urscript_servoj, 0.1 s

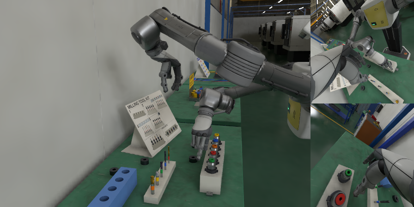R joints 69 16 -67 111 54 -65 27, 489 216 154, 2 6 -100, 22 97 6, 65, tips 9 -5 134, 16 105 136, 7 47 80, -11 43 71. L joints 98 65 -65 76 142 -104 -72, 610 262 425, 0 0 -100, 51 86 0, 32, tips 15 -27 134, 26 -75 136, 7 -75 135, -11 -43 71. Torso joints 763. Base. Camera 398 1244 627, 26 -93 -25, -97 -26 -2
servoj([1.2024, 0.2860, -1.1641, 1.9409, 0.9424, -1.1422, 0.4787]) # right
rq_move(95) # right
set_thumb([0.009, -0.005, 0.134]) # right
set_index([0.016, 0.105, 0.136]) # right
set_middle([0.007, 0.047, 0.080]) # right
set_ring([-0.011, 0.043, 0.071]) # right
servoj([1.7027, 1.1296, -1.1295, 1.3324, 2.4722, -1.8093, -1.2622]) # left
rq_move(177) # left
set_thumb([0.015, -0.027, 0.134]) # left
set_index([0.026, -0.075, 0.136]) # left
set_middle([0.007, -0.075, 0.135]) # left
set_ring([-0.011, -0.043, 0.071]) # left
set_torso([0.763])
set_base([0.000, 0.000, 0.0000])

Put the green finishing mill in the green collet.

servoj([1.2113, 0.2822, -1.1581, 1.8888, 0.9525, -1.1311, 0.4596]) # right
rq_move(103) # right
set_thumb([0.010, -0.002, 0.134]) # right
set_index([0.016, 0.103, 0.135]) # right
set_middle([0.007, 0.047, 0.081]) # right
set_ring([-0.011, 0.044, 0.071]) # right
set_thumb([0.014, -0.027, 0.134]) # left
set_index([0.026, -0.076, 0.136]) # left
set_middle([0.007, -0.074, 0.135]) # left
set_ring([-0.011, -0.043, 0.070]) # left
set_base([0.000, 0.000, -0.0002])
